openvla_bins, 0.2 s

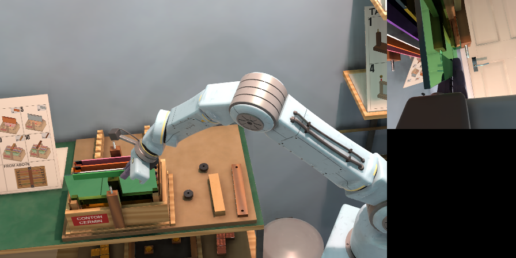R -183 117 1413, -62 62 48, 6 65 -75, 2. Base. Camera 1218, -7 -75 -66

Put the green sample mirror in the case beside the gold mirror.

129 145 143 128 128 128 0 128 128 128
